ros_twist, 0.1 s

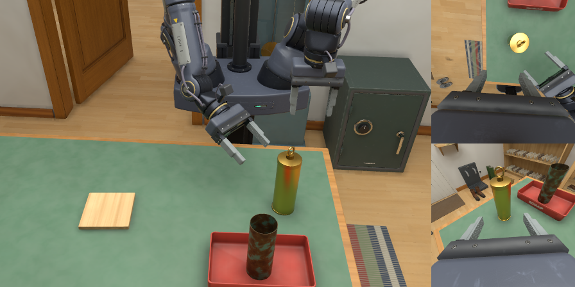R 544 -3 969, 60 64 -47, 73 -69 0, 90. L 556 124 1096, 0 0 -100, -8 -100 0, 72. Base. Camera 1414 -120 1623, -81 2 -59, 2 100 1

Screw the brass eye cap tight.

right_twist: {linear: {x: 0.000, y: 0.000, z: 0.000}, angular: {x: 0.00, y: 0.00, z: 0.00}}
right_gripper: {position: 0.090}
left_twist: {linear: {x: -0.005, y: 0.000, z: 0.002}, angular: {x: 0.00, y: 0.00, z: 0.00}}
left_gripper: {position: 0.072}
cmd_vel: {linear: {x: 0.000, y: 0.000}, angular: {z: 0.00}}
